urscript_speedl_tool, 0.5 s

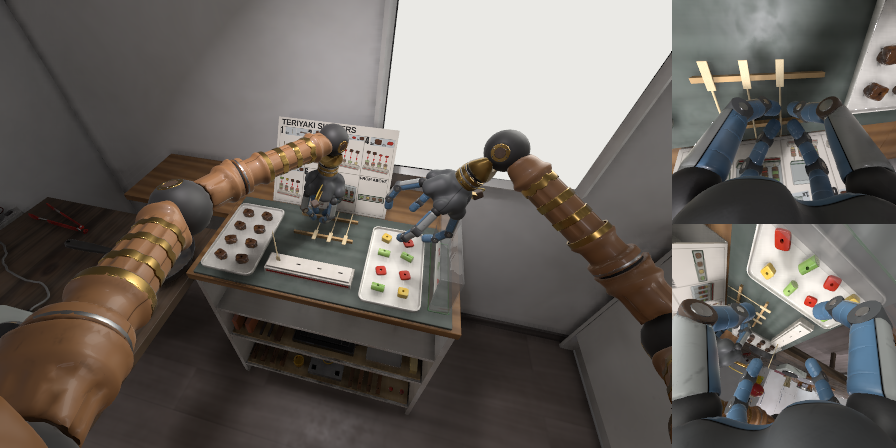R 192 567 580, -52 84 15, -40 -9 -91, 112, tips 0 -66 179, 66 0 179, 0 66 178, -66 0 178. L -55 693 741, -17 98 4, -85 -12 -52, 22, tips 0 20 179, 21 0 179, 0 -21 179, -21 0 179. Base. Head 7 45. Camera 758, 0 71 71, 100 0 0

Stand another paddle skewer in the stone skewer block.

speedl(in_tool([0.000, 0.000, 0.000, 0.00, 0.00, 0.00]), a=5) # right
rq_move(109) # right
set_thumb([0.000, 0.000, 0.000]) # right
set_index([0.000, 0.000, 0.000]) # right
set_middle([0.000, 0.000, 0.000]) # right
set_ring([0.000, 0.000, 0.000]) # right
speedl(in_tool([0.008, -0.004, 0.055, 0.00, 0.00, 0.00]), a=5) # left
rq_move(227) # left
set_thumb([0.000, 0.000, 0.000]) # left
set_index([0.000, 0.000, 0.000]) # left
set_middle([0.000, 0.000, 0.000]) # left
set_ring([0.000, 0.000, 0.000]) # left
set_base([0.000, 0.000, 0.000])
set_head([0.00, 0.00])
